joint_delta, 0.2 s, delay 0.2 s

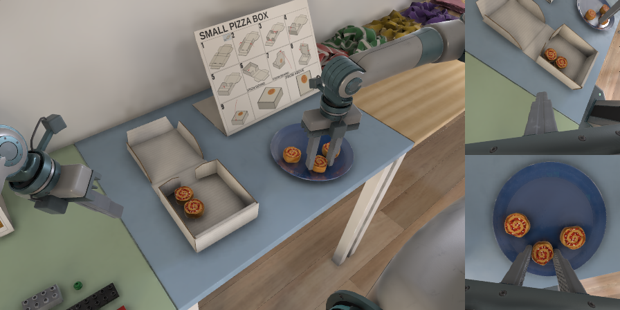R joints 97 47 -101 128 90 -82 99, 471 -208 766, 0 0 -100, -31 -95 0, 46. L joints 81 68 -70 112 111 -82 1, 527 305 863, 2 -47 -88, -68 -65 33, 0. Torso joints 524. Base. Camera 71 332 1421, 59 -39 -71, -54 -84 1

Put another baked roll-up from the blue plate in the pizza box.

R527490521498541480497499 L500500500500500500500501 B500500500
